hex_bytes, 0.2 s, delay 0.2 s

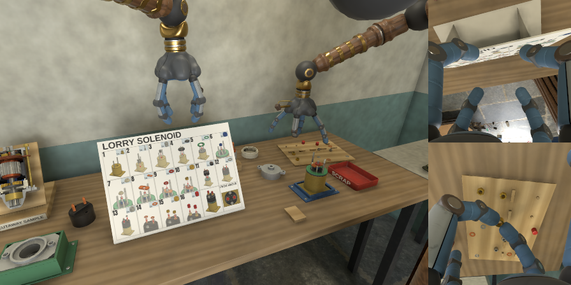R 361 456 1006, -1 100 1, 51 -1 86, 8, tips 0 -13 163, 121 0 174, -1 14 163, -121 0 174. L -106 240 713, 0 100 0, 62 0 78, 86, tips 0 52 179, 53 0 179, 0 -53 179, -53 0 179. Base. Camera 569, -1 43 90, 100 3 0

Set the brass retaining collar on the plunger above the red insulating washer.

64F62E74F8017FE9C1FFF8008008008008008008008008008008008008008008008008008008FE800800800800800800800800800800800800800800800
